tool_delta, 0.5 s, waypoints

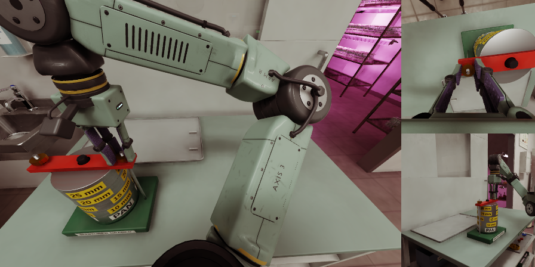R -176 238 215, 0 100 0, -100 0 8, 26. Base. Head -3 40. Camera 489, 0 64 77, 100 0 0

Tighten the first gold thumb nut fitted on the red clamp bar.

R500500499500500502511 B500500500 E499500
